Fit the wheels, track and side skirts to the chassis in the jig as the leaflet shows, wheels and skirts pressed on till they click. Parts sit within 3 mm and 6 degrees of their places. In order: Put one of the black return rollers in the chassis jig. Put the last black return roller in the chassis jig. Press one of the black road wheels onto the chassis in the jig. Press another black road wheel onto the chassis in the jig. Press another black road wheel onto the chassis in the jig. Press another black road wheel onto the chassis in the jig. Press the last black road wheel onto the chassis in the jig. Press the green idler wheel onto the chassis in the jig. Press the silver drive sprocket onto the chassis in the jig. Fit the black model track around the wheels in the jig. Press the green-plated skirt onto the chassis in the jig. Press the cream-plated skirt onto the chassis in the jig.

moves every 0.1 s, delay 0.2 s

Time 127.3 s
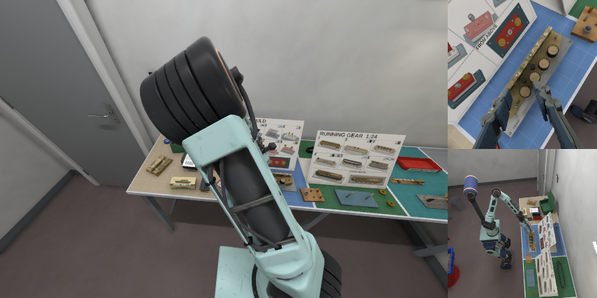C545 R545649361532590530568500427041e493519292 E506546

B501504500
B502508500
B502511500
B503513500
B503516500
B504519500
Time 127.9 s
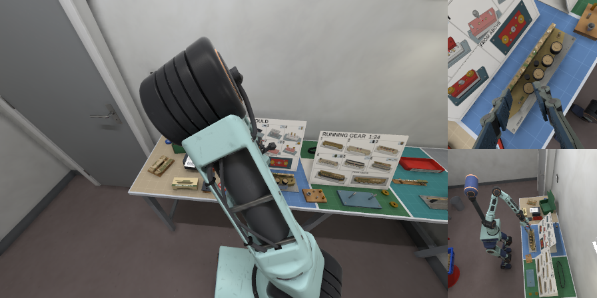C545 R545649361532590530568500427041e494519292 E506546

B504521500
B505523500
B505526499
B506528499
B506531500
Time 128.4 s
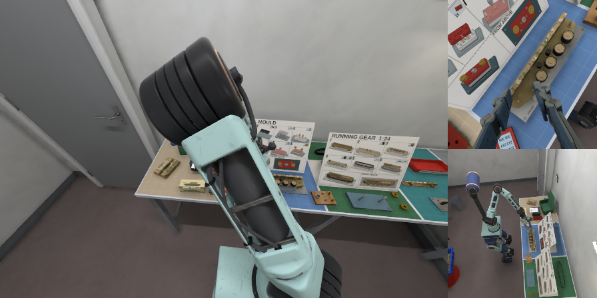C545 R545649361532590530568500427041e494519292 E506546

B507533500
B507534500
B507535500
B507536500
B508537499
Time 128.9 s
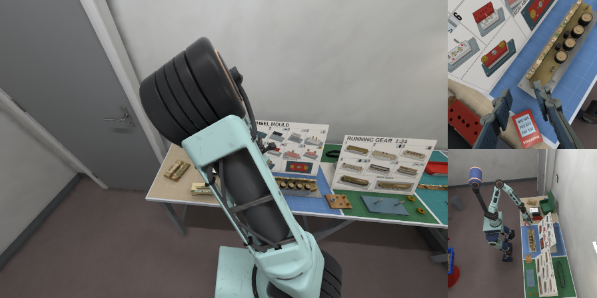C545 R545649361532590530568500427041e495519291 E506546

B508538499
B508538500
B508539500
B508539500
B508539500
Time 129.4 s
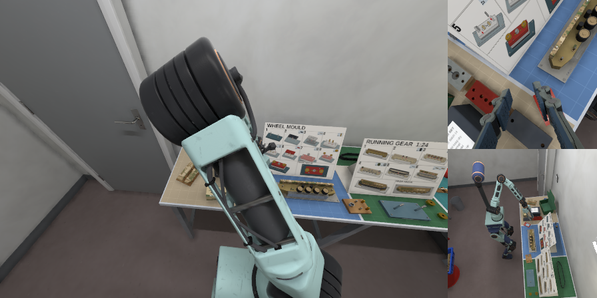C545 R545649361532590530568500427041e495519292 E506546

B507538500
B507538499
B507537499
B507535500
B507534500
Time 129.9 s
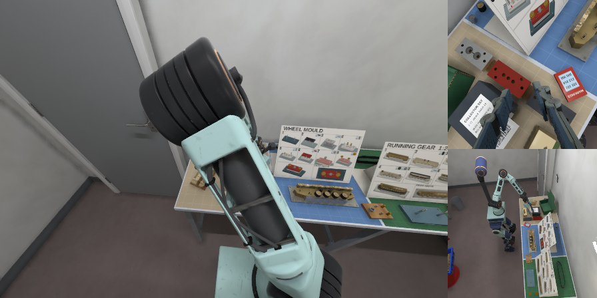C545 R545649361532590530568500427041e495519292 E506546

B507534500
B507532500
B506529500
B505526500
B505524500
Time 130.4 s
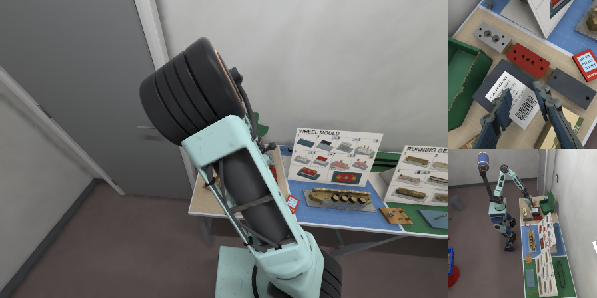C545 R546649361532590530568500427041e495519292 E506546

B505523500
B504521499
B504518499
B503515500
B502512500
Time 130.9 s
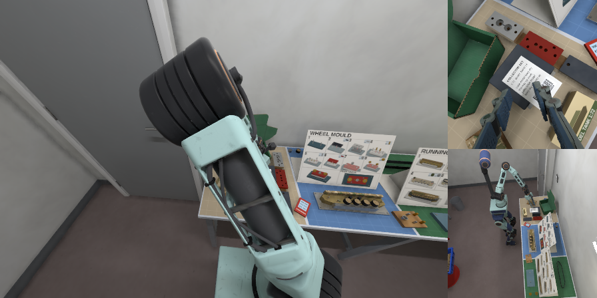C545 R546649361532590530568500427041e494519292 E506546

B502509500
B501506500
hold
hold
hold
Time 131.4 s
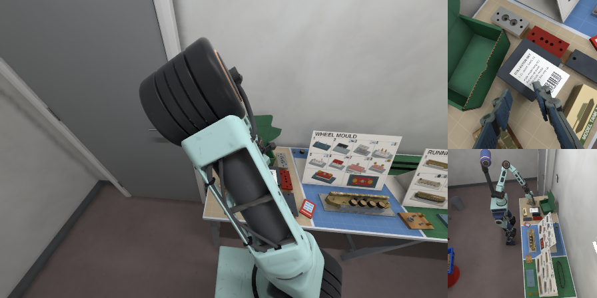C545 R545649361532590530568500427041e493519292 E506546

hold
hold
R510500506500502500500
R523499513500504500500
R536499520500505499500
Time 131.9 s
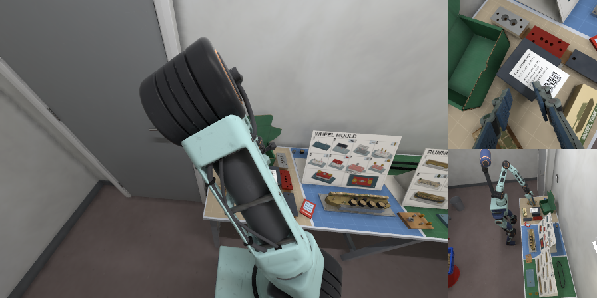C545 R546649362532590530568500426041e493519292 E506546

R543499525501507499500
R547499527501508499500
R549498528501508499500
R547497530501507499500
R544495532502507499500
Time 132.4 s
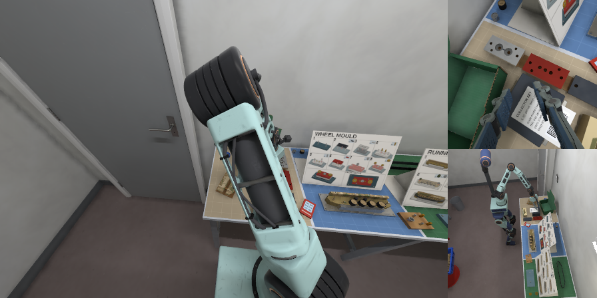C545 R568648374537589526558500418041e501524306 E506546

R540494534502507499500
R534492534501506499500
R529490536501505498500
R525489537501504499500
R523488538501503499500
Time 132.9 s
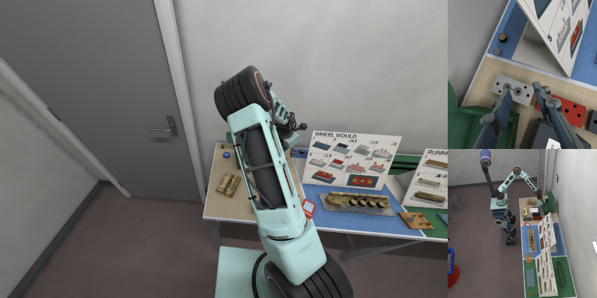C545 R590644393541588522546500411041e511534322 E506546

R522487538501503499500
R521487538502504499500
R520488537502504499500e518527518
R516491530501502499500
R511494522501501499500
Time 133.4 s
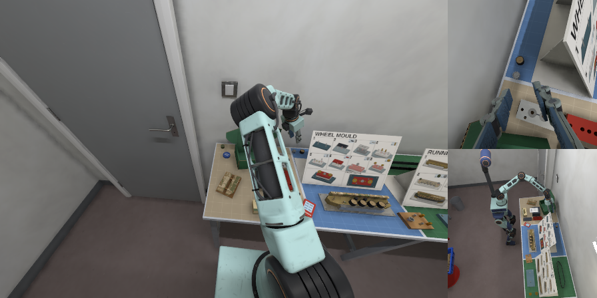C545 R602637413545588519539500408041e520547333 E506546

R506496511
hold
R500499501
hold
R501502500
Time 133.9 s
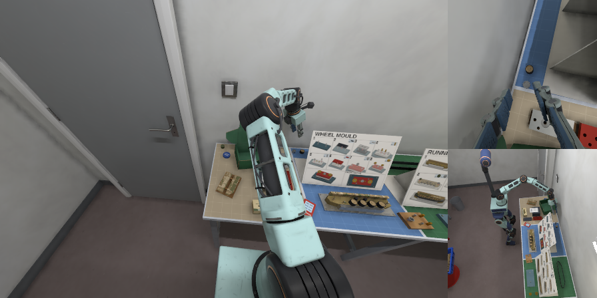C545 R607635421546587519537500407041e526555338 E506546

R506510500500501500500
R511519501500502499500
R515527502500502499500
R516528502501502499500
R516529501
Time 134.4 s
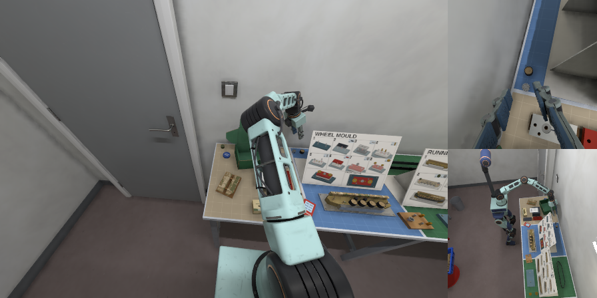C545 R610641422547587518536500407041e527558340 E506546

R516529501500502499500
R516529502500502499500
R516529502501502499500
R516528501
R515528501501502499500
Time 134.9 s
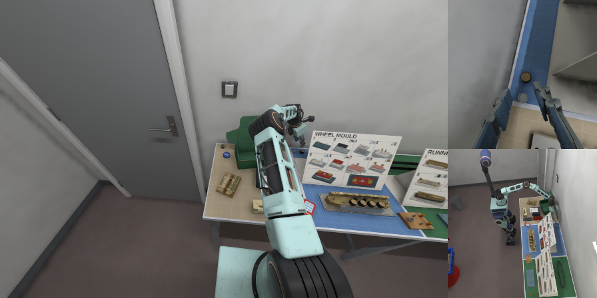C545 R620658423549586516532500405041e536573344 E506546

R514526501
R511520501
R506511501
R501504501500501500500
hold
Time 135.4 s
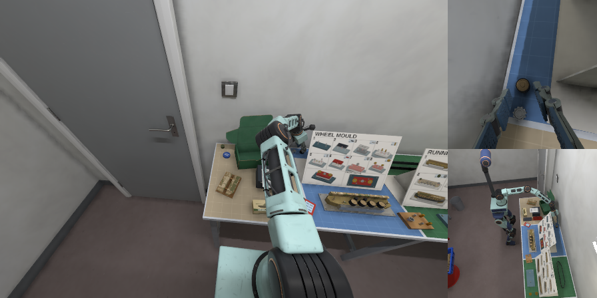C545 R626670423550585516530500404041e542582345 E506546

hold
hold
hold
R506506501
R511512501
R509516500
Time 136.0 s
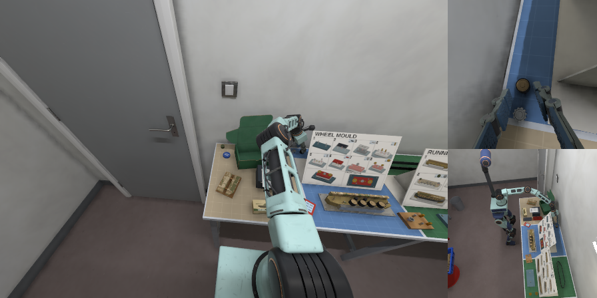C545 R627670424550585515529500404041e543583345 E506546

R503515501
R500510500
hold
hold
R500500501500499500460
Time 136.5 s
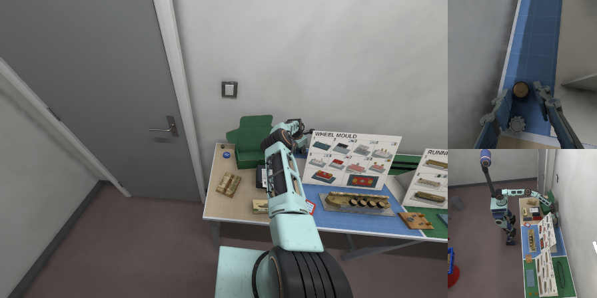C545 R630677424551585515529500404041e548589345 E506546

R500500501
R500500500
hold
hold
hold
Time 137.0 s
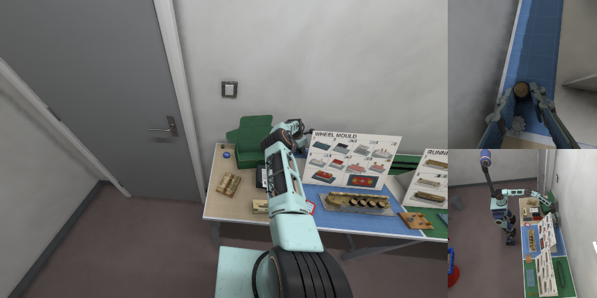C545 R630677424550585515529500404027e548589345 E506546

hold
hold
R498489500
R494479499
R488472498
R484472498e479478499
